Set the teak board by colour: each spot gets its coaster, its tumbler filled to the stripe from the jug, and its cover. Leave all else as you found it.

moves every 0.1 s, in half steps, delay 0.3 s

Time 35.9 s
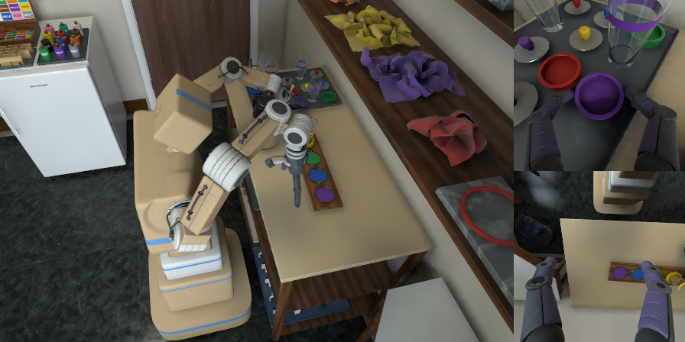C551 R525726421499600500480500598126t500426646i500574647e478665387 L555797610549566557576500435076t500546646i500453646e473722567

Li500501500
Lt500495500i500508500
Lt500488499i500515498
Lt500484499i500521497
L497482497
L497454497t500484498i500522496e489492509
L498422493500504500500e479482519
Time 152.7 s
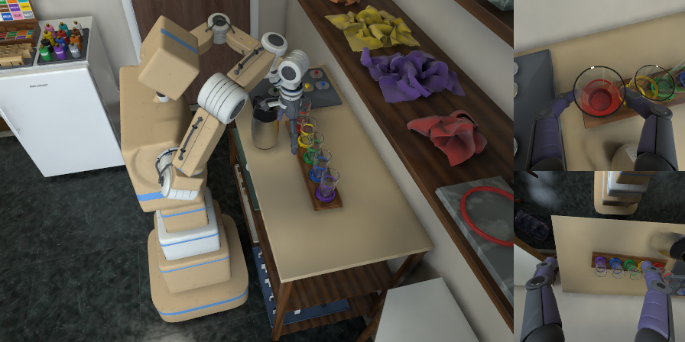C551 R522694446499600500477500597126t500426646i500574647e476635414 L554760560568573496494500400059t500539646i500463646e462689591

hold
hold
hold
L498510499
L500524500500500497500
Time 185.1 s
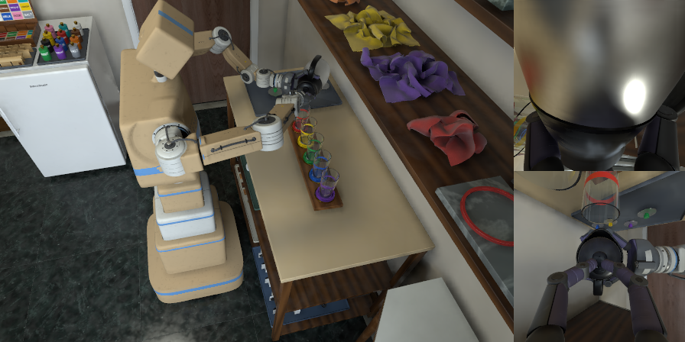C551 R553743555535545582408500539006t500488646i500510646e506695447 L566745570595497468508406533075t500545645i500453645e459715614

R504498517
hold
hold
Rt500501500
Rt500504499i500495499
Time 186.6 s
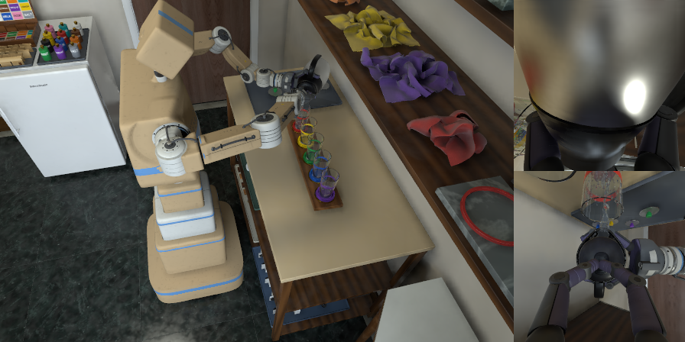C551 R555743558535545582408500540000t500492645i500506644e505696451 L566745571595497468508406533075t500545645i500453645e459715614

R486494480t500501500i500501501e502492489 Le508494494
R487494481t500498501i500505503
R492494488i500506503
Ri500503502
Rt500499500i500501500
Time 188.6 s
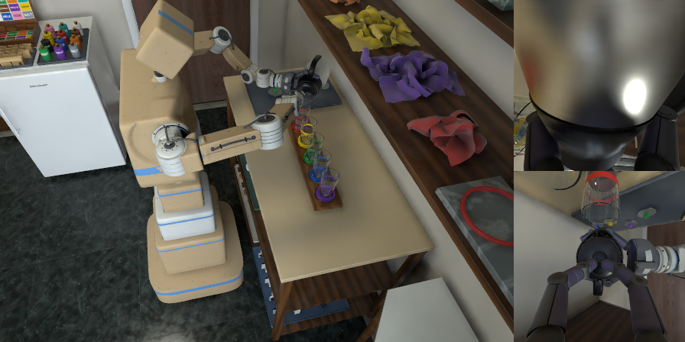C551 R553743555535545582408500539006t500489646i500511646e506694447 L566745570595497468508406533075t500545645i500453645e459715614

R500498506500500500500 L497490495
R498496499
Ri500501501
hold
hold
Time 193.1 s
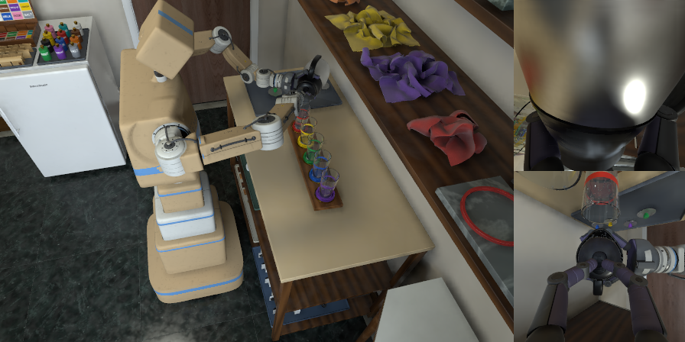C551 R553743555535545582408500539006t500489646i500511647e506694447 L566745570595497468508406533075t500545645i500453645e459715614

hold
hold
hold
hold
hold
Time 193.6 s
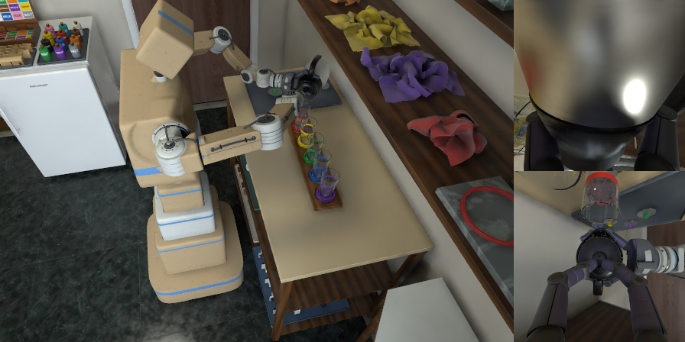C551 R553743555535545582408500539006t500489646i500511647e506694447 L566745570595497468508406533075t500545645i500453645e459715614

hold
hold
hold
hold
hold
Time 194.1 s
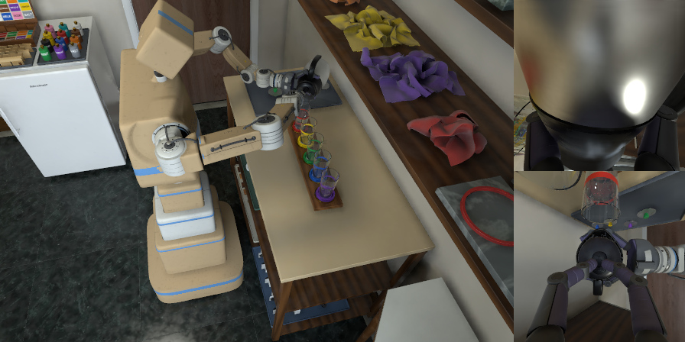C551 R553743555535545582408500539006t500489646i500511647e506694447 L566745570595497468508406533075t500545645i500453645e459715614

hold
hold
hold
hold
hold
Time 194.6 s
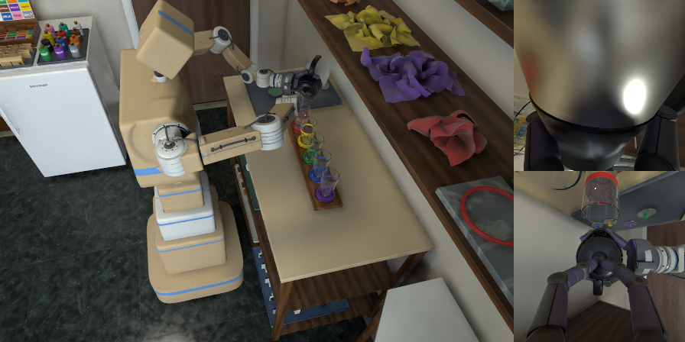C551 R553743555535545582408500539006t500489646i500511647e506694447 L566745570595497468508406533075t500545645i500453645e459715614

R498492477 L500486479513500498500
R501488456 L502482457
R505488436 L506478434514500496500
R507490427 L507480427514500496500
R507498424e505492441 L507488424514500496500
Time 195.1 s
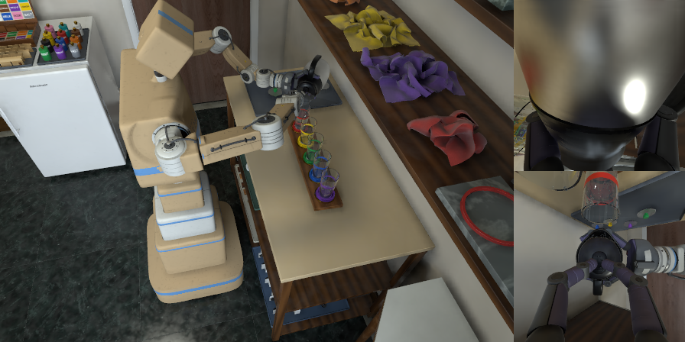C551 R553743554535546582408500539006t500489646i500511647e506694446 L566745569595497468508406533075t500545645i500453645e459715613

R507504427 L506498429514500496500e532514454
R505510436 L505504436514500496500e530516452
R503508450 L505502449e524510460
R499508470 L499500467e517504475
L498494487e512498486
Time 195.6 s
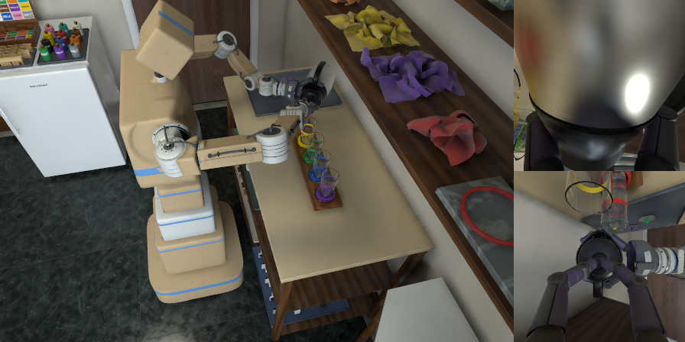C551 R555742536535545582408500539006t500489646i500511647e508691430 L569743552595496468506405529075t500545645i500453645e466717605

R497496497 Le507496492
hold
hold
hold
hold
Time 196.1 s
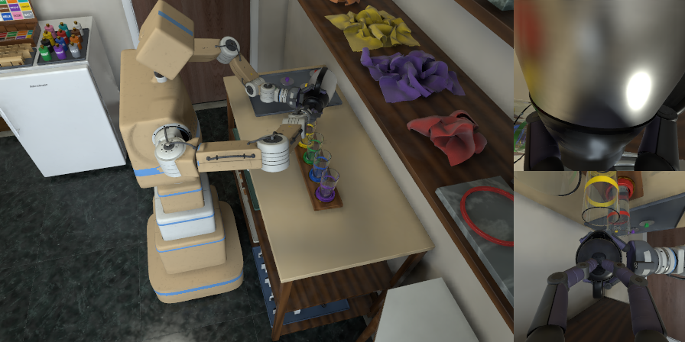C551 R556744530535545582408500539006t500489646i500511647e508692424 L570745545595496468505404528075t500545645i500453645e468719600

hold
hold
hold
hold
hold
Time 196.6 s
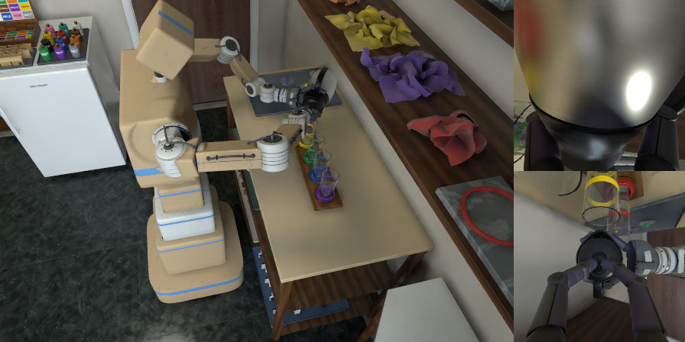C551 R556744530535545582408500539006t500489646i500511647e508692424 L570745545595496468505404528075t500545645i500453645e468719600

hold
hold
hold
hold
hold
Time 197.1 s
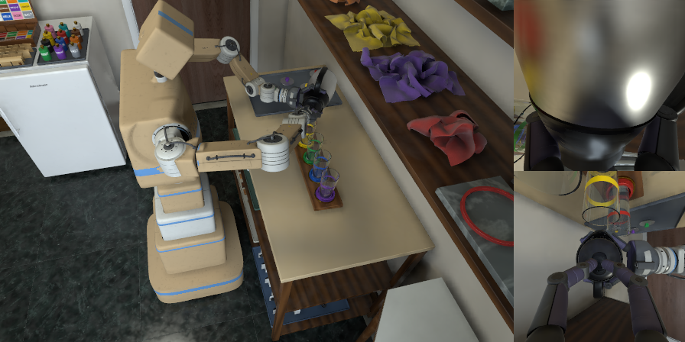C551 R556744530535545582408500539006t500489646i500511647e508692424 L570745545595496468505404528075t500545645i500453645e468719600

hold
R502498513
R507498522
R504498520
hold
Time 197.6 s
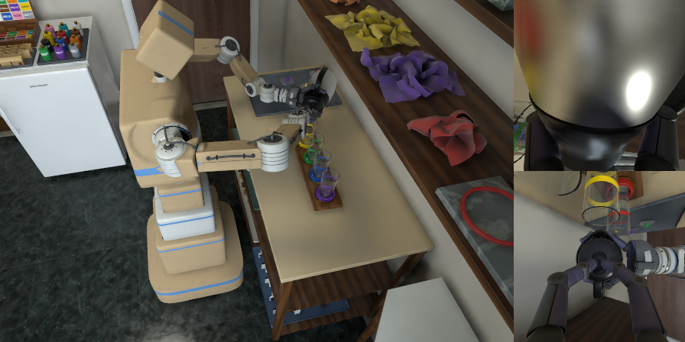C551 R556744530535545582408500539006t500489646i500511647e508692424 L570745545595496468505404528075t500545645i500453645e468719600

hold
hold
hold
hold
hold
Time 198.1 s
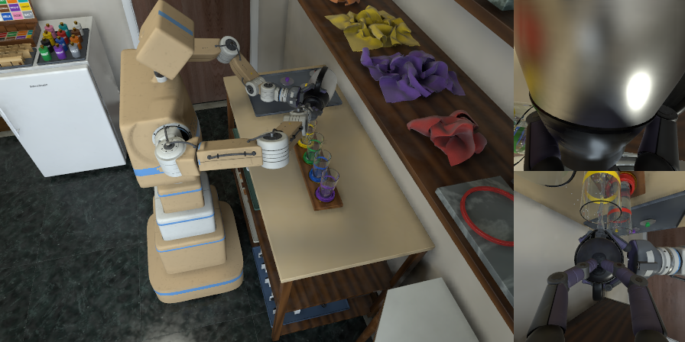C551 R558744533534546582408499539005t500489646i500510646e508692427 L570745546595496468505404528075t500545645i500453645e468718600

hold
Rt500501500
hold
Ri500501501
hold
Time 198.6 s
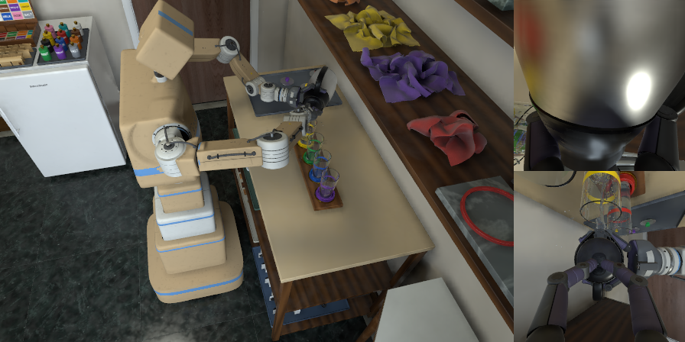C551 R558744533534546582408500539005t500489646i500510646e508692427 L570745546595496468505404528075t500545645i500453645e468718600

hold
hold
hold
hold
Ri500501502
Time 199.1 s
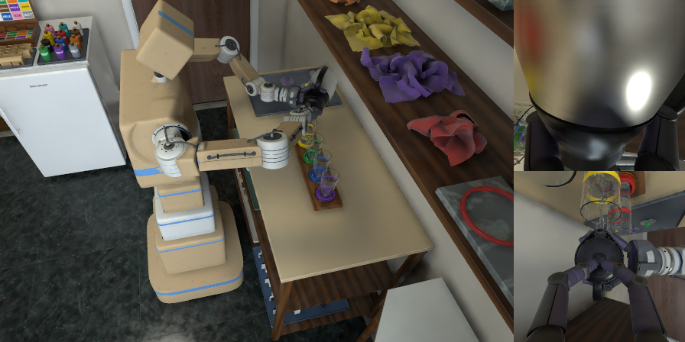C551 R558744533535546582408500539005t500489646i500510646e508692427 L570745546595496468505404528075t500545645i500454645e468718600

hold
hold
Rt500499500
hold
Ri500502501
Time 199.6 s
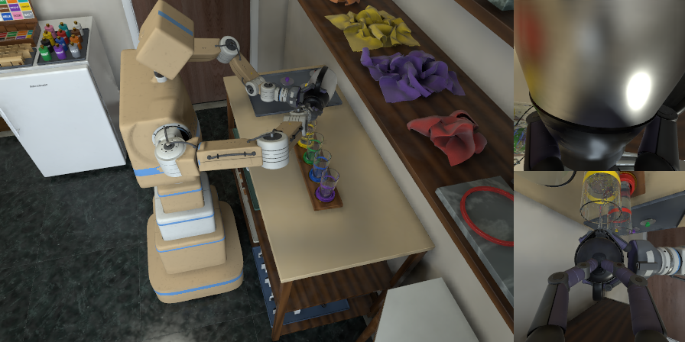C551 R557744533534546582408499539004t500490646i500510647e508692427 L570745546595496468505404528075t500545645i500454645e468718600

hold
R498498499
R495496490i500502501
R490496481
R490496481i500502501
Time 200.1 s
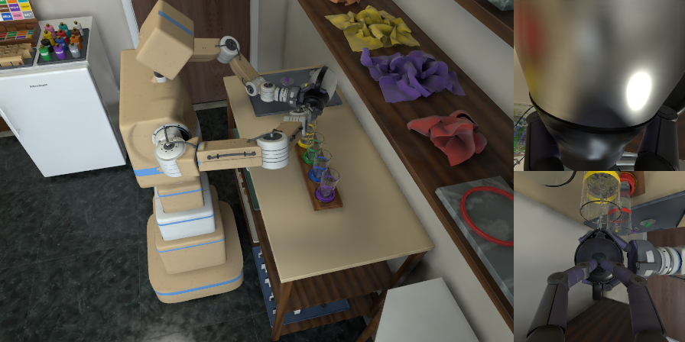C551 R557744533534545582408499539005t500489646i500510647e508692427 L570745546595496468505404528075t500545645i500454645e468718600

R494496489
L497492497
hold
hold
Ri500499499
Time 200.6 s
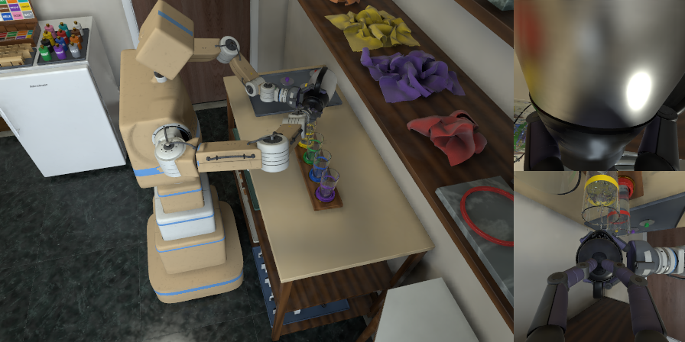C551 R556744530535545582408500539006t500489646i500511647e508692424 L570745545595496468505404528075t500545645i500453645e468718600

hold
hold
hold
hold
hold
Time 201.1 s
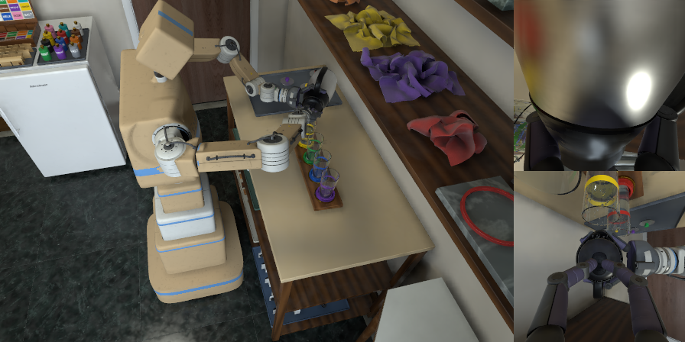C551 R556744530535545582408500539006t500489646i500511647e508692424 L570745545595496468505404528075t500545645i500453645e468718600

hold
hold
hold
hold
hold
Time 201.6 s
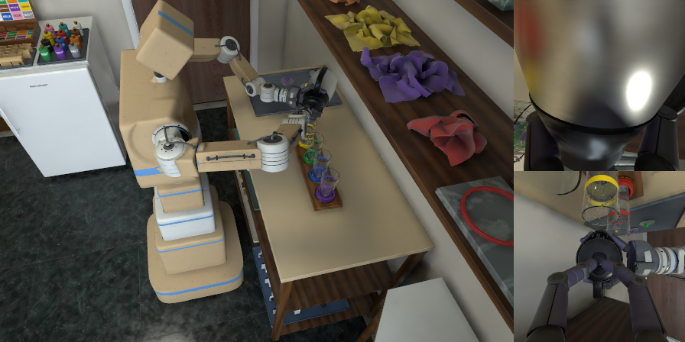C551 R556744530535545582408500539006t500489646i500510646e508692424 L570745545595496468505404528075t500545645i500453645e468718600

hold
hold
hold
hold
hold
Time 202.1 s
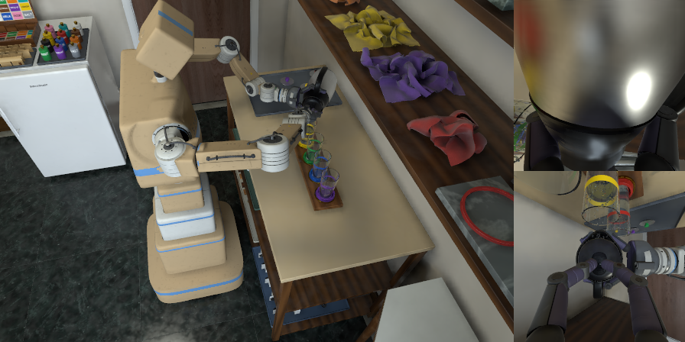C551 R556744530535545582408500539006t500489646i500510646e508692424 L570745545595496468505404528075t500545645i500453645e468718600

R504498511
R507500522
R501498508
R492496488
R492494482i500501501
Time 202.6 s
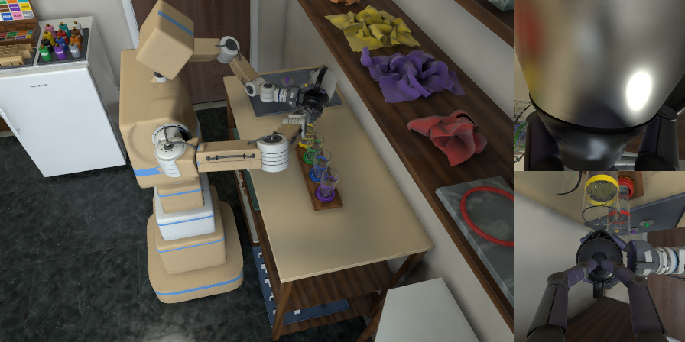C551 R557744531535545582408500539005t500489646i500510646e508692425 L570745545595496468505404528075t500545645i500453645e468718600

R493494486
Ri500501501
hold
hold
hold
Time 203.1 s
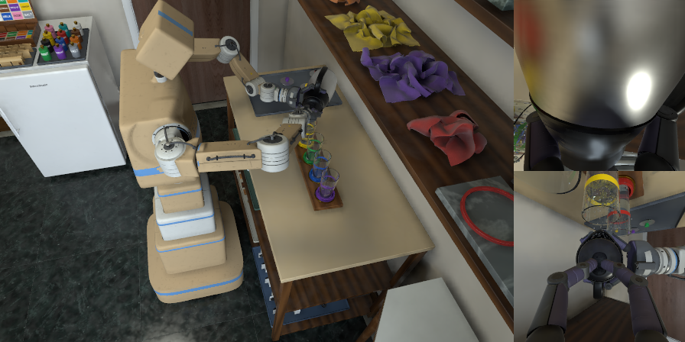C551 R557744530535545582408500539005t500489646i500510646e508692424 L570745545595496468505404528075t500545645i500453645e468718600

hold
hold
hold
hold
hold
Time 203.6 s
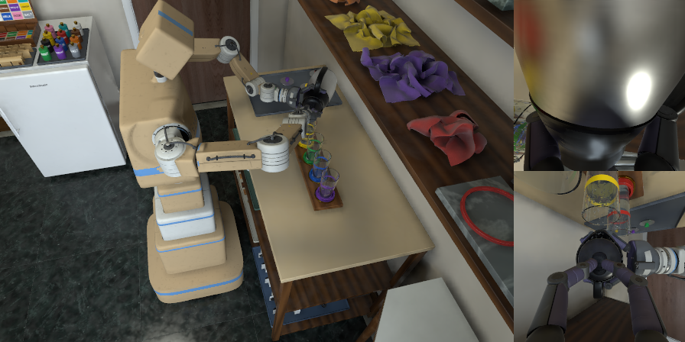C551 R557744530535545582408500539006t500489646i500511647e508692424 L570745545595496468505404528075t500545645i500453645e468718600

hold
hold
hold
hold
hold
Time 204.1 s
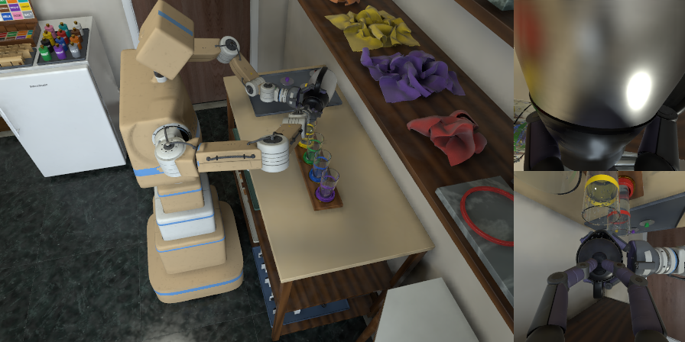C551 R557744530535545582408500539006t500489646i500511647e508692424 L570745545595496468505404528075t500545645i500453645e468718600

hold
hold
hold
hold
hold
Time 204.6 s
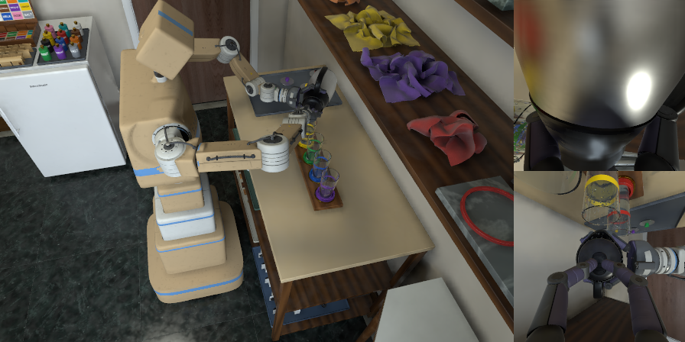C551 R557744530535545582408500539006t500489646i500511647e508692424 L570745545595496468505404528075t500545645i500453645e468718600

hold
hold
hold
hold
hold
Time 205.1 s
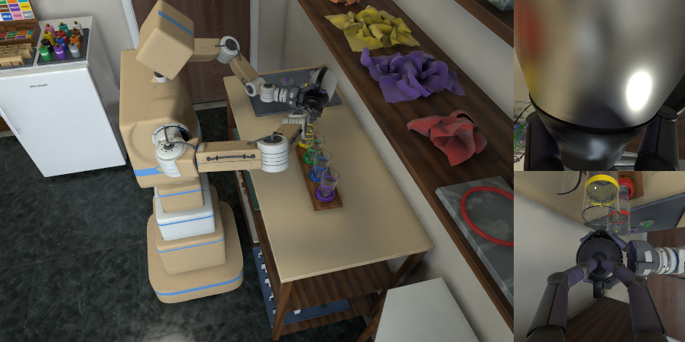C551 R557744530535545582408500539006t500489646i500511647e508692424 L570745545595496468505404528075t500545645i500453645e468718600

hold
R497496495 L498492496
R499494483 L499488483510500498500
R500490469 L502484467513500498500
R504488453 L502482452e519496469
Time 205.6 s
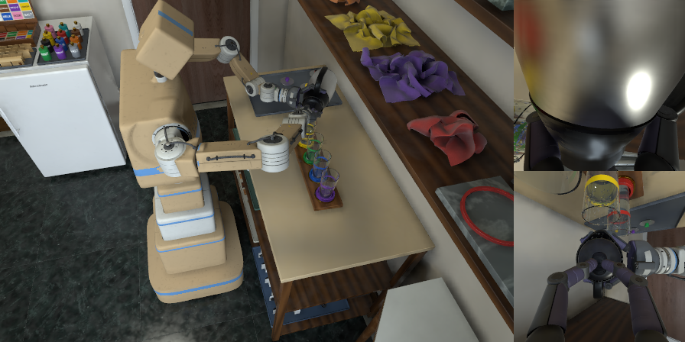C551 R557744530535545582408500539006t500489646i500511647e508692424 L570745545595496468505404528075t500545645i500453645e468718600

R504488443 L503482444513500498500e521496463
R505492439 L504486437e522498456
R504498437i500499500 L505490436513502498500e523500451
R505502439 L504496437513502498500e522504447
R506506444 L503502444513500498500e517508449
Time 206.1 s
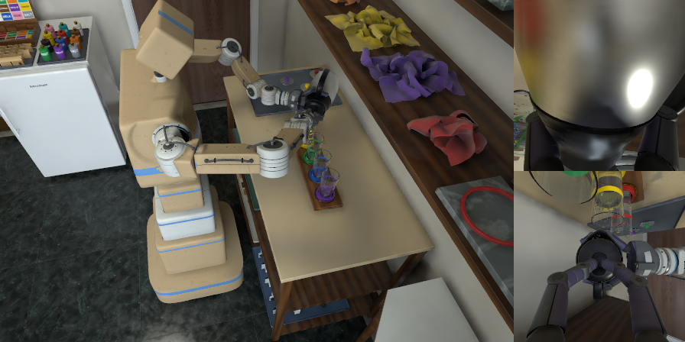C551 R558742522535545582408500539006t500489646i500511647e508691416 L571743537595496468504404526075t500545645i500454645e471718595

R504510453 L502502452511500499500e515510452
R501510462 L500502460511500499500e513508461
R500502479 L497498479e508502475
Ri500501500 L495496493e508500488
R497496503 Le505496494
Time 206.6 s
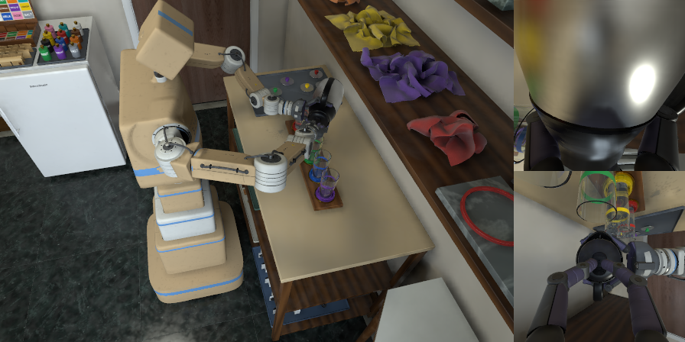C551 R560744507535545582408499539005t500489646i500510647e505691405 L573744522594496467503403523075t500545645i500453645e475721584

Le505494497
Ri500501500 Le505492494
Le505494494
Le504494493
Ri500501500 Le504494493
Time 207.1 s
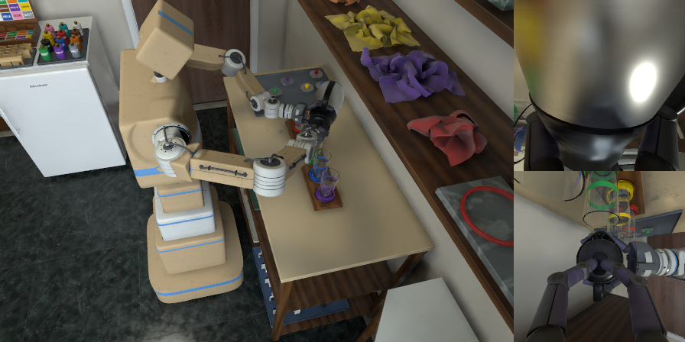C551 R560745504535545582408500539005t500489646i500510646e504692403 L573745519594496467503403522075t500545645i500454645e475722581

Le504494493
Ri500502501 Le504494493
R497496503 L497492503e505498497
R496496505 L496494505e505498497
Le505496497
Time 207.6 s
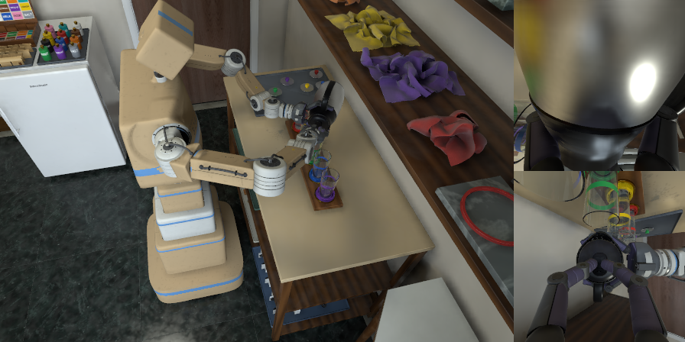C551 R560745504535545582408499539005t500489646i500510646e504692403 L573745519594496467503403522075t500545645i500454645e475722581

Le504494493
Le505494494
Le504494493
Le504494495
Le505496497
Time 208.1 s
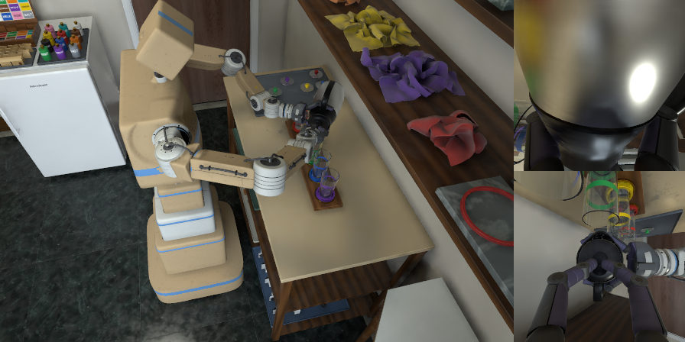C551 R560745504535545582408500539006t500489646i500511647e504692403 L573745519594496467503403522075t500545645i500454645e475722582

Le505496494
Le504496493
Ri500500501 Le504494493
Le504496493
Le504496493
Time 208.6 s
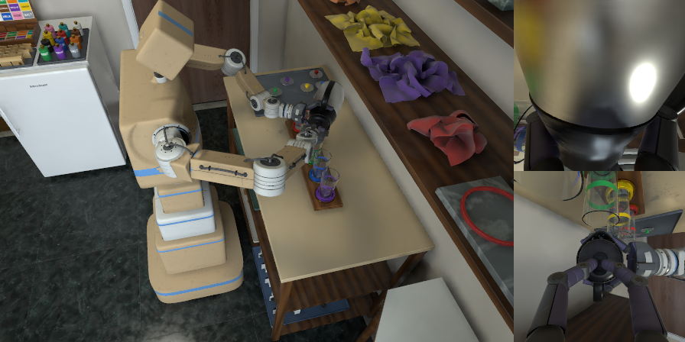C551 R560745504535545582408499539006t500489646i500511647e504692403 L573745519594496467503403522075t500545645i500454645e475722582

Le504496493
Le504496493
Ri500501500 Le504496493
Le504496493
Ri500500499 Le504496493
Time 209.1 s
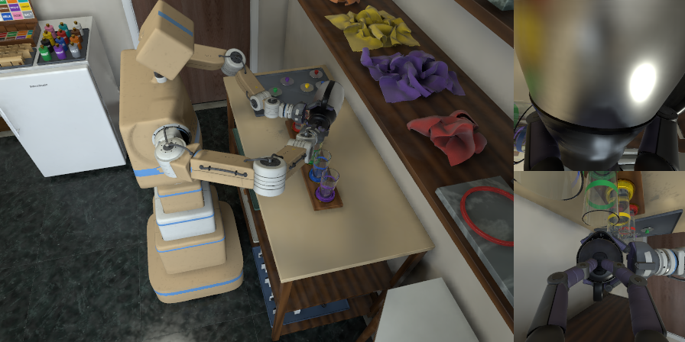C551 R560745504535545582408499539006t500489646i500511647e504692403 L573745519594496467503403522075t500545645i500454645e475722582

Le504496493
R497496503 Le504496493
R502496513 Le504496493
R506496524 Le504496493
R505496522 Le504496493
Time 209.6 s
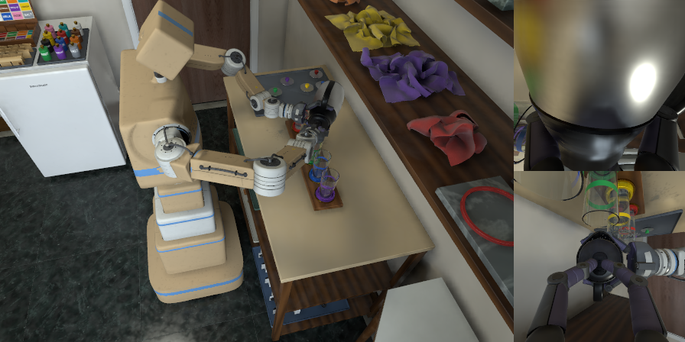C551 R560745504535545582408499539006t500489646i500511646e504692403 L573745519594496467503403522075t500545645i500454645e475722581

Ri500500501 Le504496493
Le503496490
Le503496490
Le503496490
Rt500501500 Le503496490
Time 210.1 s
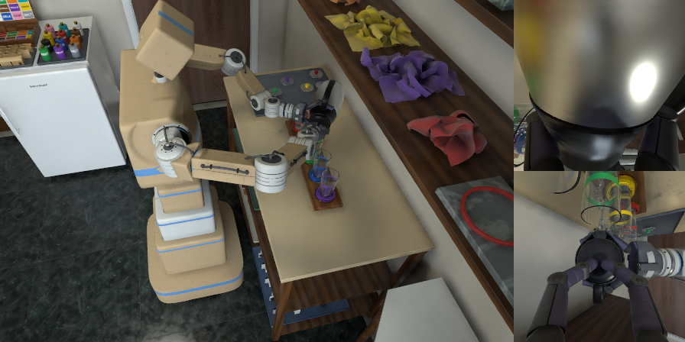C551 R561745507535546582408499539005t500489646i500510646e505692406 L574745520595496468503403522075t500545645i500454645e475722582

Le503496490
R499496507 Le503496490
Ri500501501 Le503496490
Ri500501502 Le503496490
L492492493e505498491
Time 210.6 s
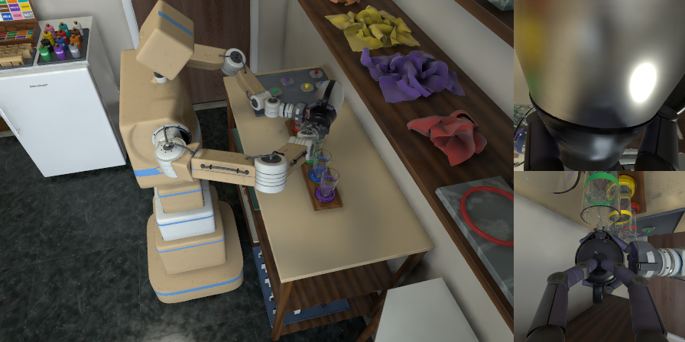C551 R561745507535546582408499539005t500489646i500510646e505692406 L574745520594496467503402522075t500545645i500454645e475722582

Le505496491
Le503496490
Le505496494
Le505496491
Ri500502502 Le505496491
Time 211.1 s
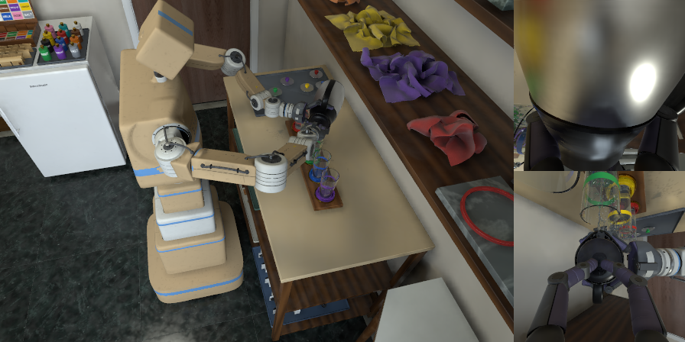C551 R561745507534546582408499539004t500489646i500510646e505692406 L574745520594496467503402522075t500545645i500454645e475722582

Le505496491
Ri500503502 Le505496491
R499496502 Le505496491
R495496496 Le505496491
R494496489 Le505496491
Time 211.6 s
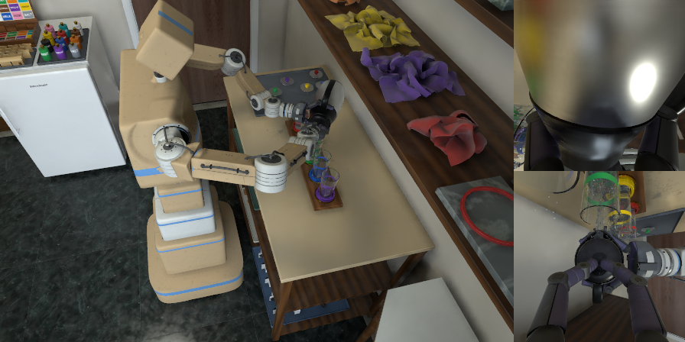C551 R561745507534546582408499539004t500489646i500510646e505692406 L574745520594496467503402522075t500545645i500454645e475722582

R490496487 Le505496491
R491496489i500502501 Le505496491
Le504496493
Le504496493
Ri500502500 Le504496493
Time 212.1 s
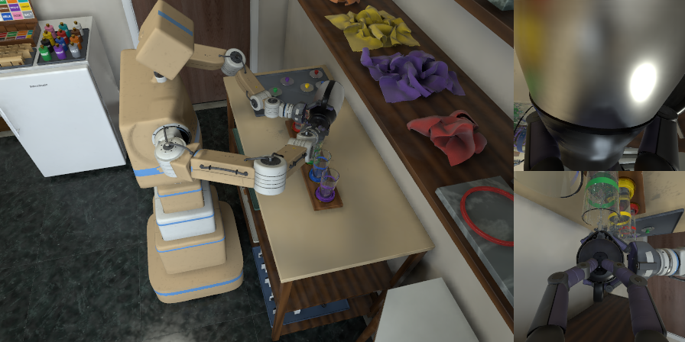C551 R560745505535545582408499539005t500489646i500511647e505692404 L573745519594496467503402522075t500545645i500454645e475722582

Le504496493
Le504496493
Le504496493
Le504496493
Ri500501500 Le504496493
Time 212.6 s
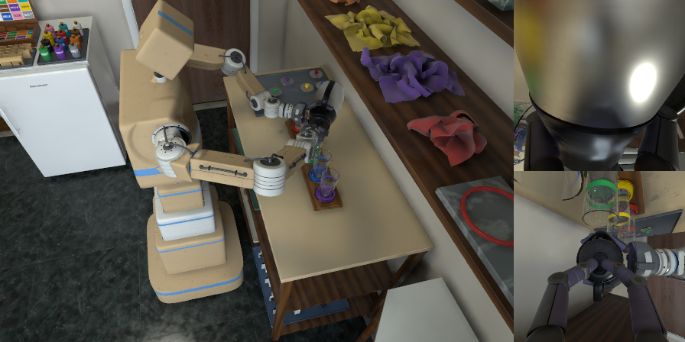C551 R560745504535545582408499539005t500489646i500511647e504692403 L573745519594496467503402522075t500545645i500454645e475722582

Le504496493
Le504496493
Le504496493
Le504496493
Ri500500501 Le504496493
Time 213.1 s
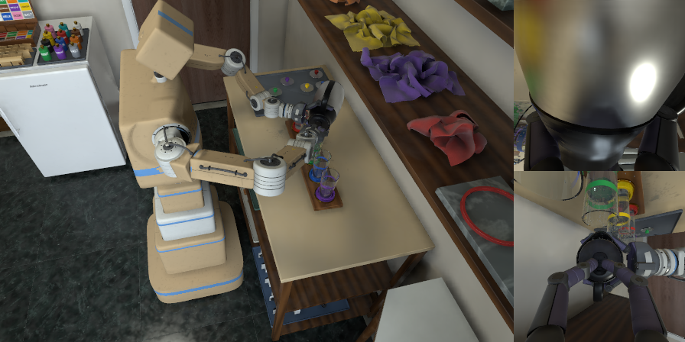C551 R560745504535545582408499539006t500489646i500511647e504692403 L573745519594496467503402522075t500545645i500454645e475722582

Ri500499500 Le504496493
Le504496493
Le504496493
Le504496493
Le504496493
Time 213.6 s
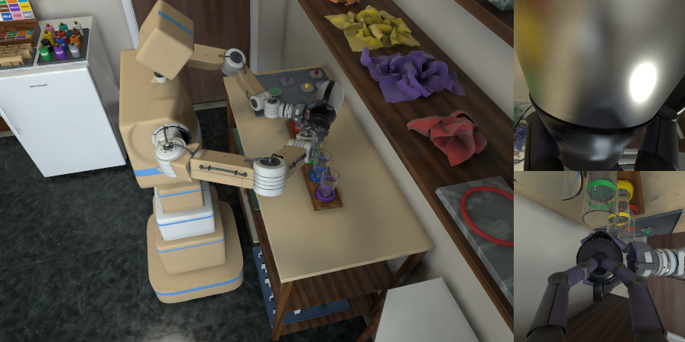C551 R560745504535545582408499539005t500489646i500511647e504692403 L573745519594496467503402522075t500545645i500454645e475722582

Le504496493
R497496503 Le504496493
R504496514 Le504496493
R508498525 Le504496493
R506498521 Le504496493
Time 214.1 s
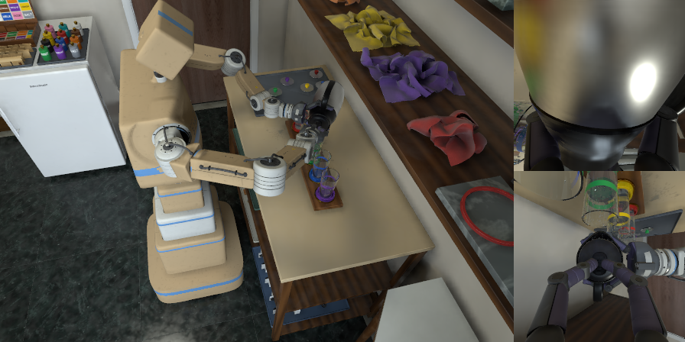C551 R560745504535545582408499539005t500489646i500511647e504692403 L573745519594496467503402522075t500545645i500454645e475722581

R501496511 Le504496493
Rt500499500 Le505496491
R497494503 Le505496491
R494496495 Le505496491
R492496485 Le505496491
